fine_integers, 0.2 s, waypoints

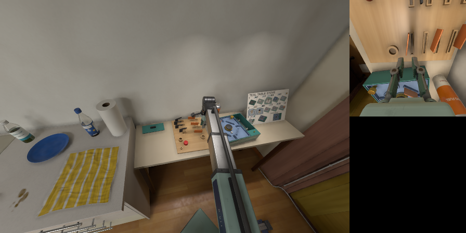R 583 531 100, 0 -1 -100, 55 83 -1, 20. Base. Camera 10 231 789, 48 53 -70, 74 -67 0
58314,53118,9977,9102,30052,-115,1997,0,0,0

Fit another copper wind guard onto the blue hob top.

56131,54434,8677,11434,29251,-117,2000,-18,9,-1
